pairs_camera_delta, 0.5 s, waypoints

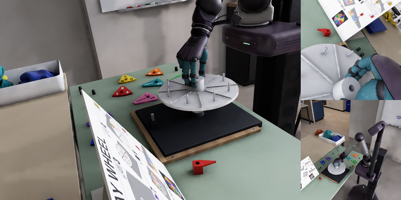R 145 -62 768, 12 88 45, -63 42 -65, 34, tips 15 22 124, 24 71 125, 6 71 125, -10 42 56, -22 42 51. Base. Camera 448, -12 -89 -45

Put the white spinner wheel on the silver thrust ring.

position x=+1 y=+9 z=+2 rotation rx=-0.5 ry=-0.3 rz=-0.4 grip=-15 thumb thumb_x=+2 thumb_y=+28 thumb_z=-8 index index_x=-2 index_y=-14 index_z=-3 middle middle_x=+0 middle_y=-13 middle_z=-5 ring ring_x=+0 ring_y=-1 ring_z=+1 little little_x=+0 little_y=+0 little_z=+0 | base forward=+0 left=+0 turn_left=+0.0
